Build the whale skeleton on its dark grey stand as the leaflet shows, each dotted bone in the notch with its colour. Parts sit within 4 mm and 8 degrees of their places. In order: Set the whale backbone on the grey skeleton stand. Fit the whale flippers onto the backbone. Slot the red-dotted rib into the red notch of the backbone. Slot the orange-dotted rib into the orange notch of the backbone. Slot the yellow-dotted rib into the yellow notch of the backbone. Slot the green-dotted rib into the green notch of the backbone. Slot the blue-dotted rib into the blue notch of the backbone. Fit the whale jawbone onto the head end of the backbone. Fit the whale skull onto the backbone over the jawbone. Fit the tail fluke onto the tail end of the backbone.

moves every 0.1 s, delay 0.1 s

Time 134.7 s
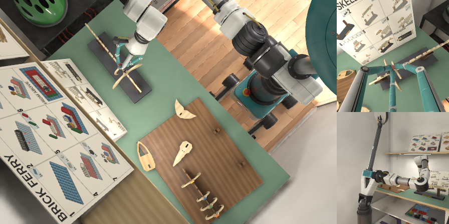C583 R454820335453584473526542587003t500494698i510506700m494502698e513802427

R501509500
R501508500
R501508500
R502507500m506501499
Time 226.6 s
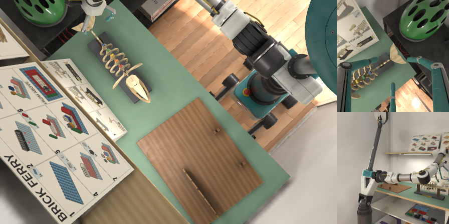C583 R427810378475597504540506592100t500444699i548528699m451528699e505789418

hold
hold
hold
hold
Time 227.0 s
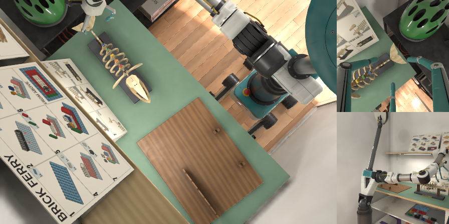C583 R427810378475597504540506592100t500444699i548528699m451528699e505789418

hold
hold
hold
hold
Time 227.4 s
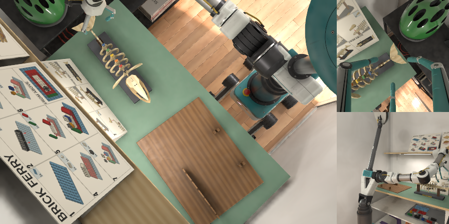C583 R427810378475597504540506592100t500444699i548528699m451528699e505789418

done
